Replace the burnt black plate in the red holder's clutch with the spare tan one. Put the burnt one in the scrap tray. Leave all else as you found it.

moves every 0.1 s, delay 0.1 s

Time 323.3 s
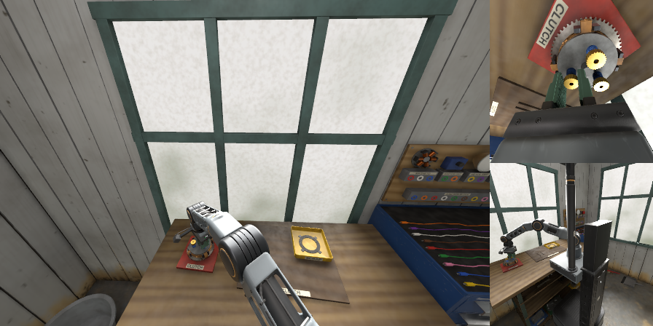C528 R451673375501600499442501581022e497593311

R500500500500558501500
R500500500500558501500
R500500500500556501500
R500500500500547500500
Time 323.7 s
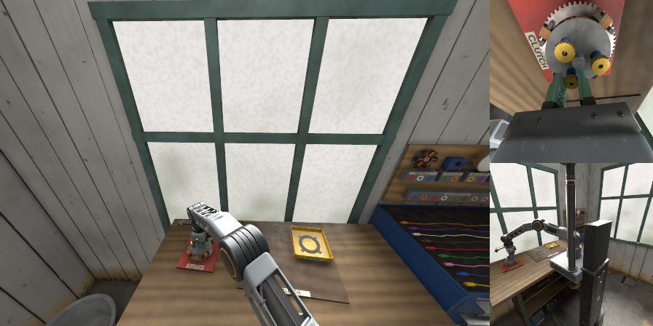C528 R451673375500600500531500595022e498592311

R500500500500535500500
R500500500500519500500
R500500500500507500500
hold
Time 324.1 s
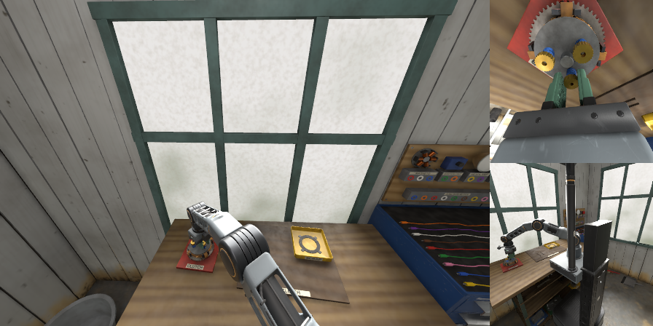C528 R451673375500600500567500574022e497592311

hold
R500500500500500500510
hold
hold
hold
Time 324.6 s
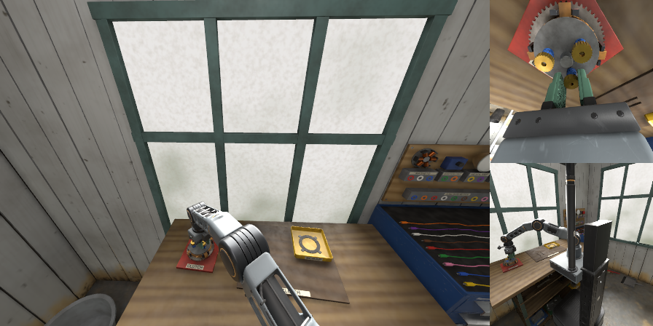C528 R451673375500600500568500574032e497592311

R500500500500498500500
R500500500500486500500
R500500500500472500500
R500500499500457500500
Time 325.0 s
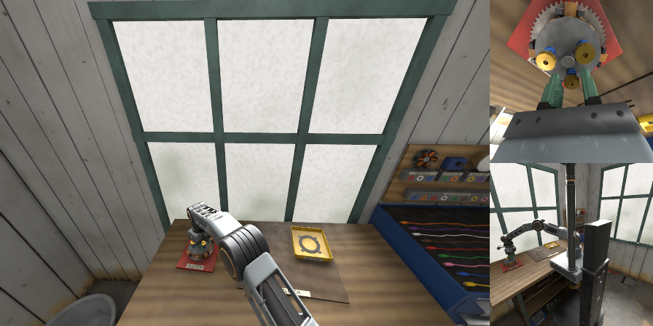C528 R451673375500600500557500582032e497593311

R500499500500448500500
R500499500500443500500
R501500500500442500500
R501500500501442500500
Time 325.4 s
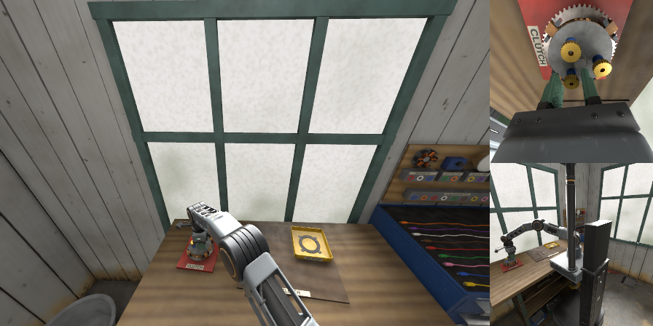C528 R451673375500600500486500599032e497592311

R500500500501442500500
R500500500500442499500
R500500500500442499500
R500500500500443500500
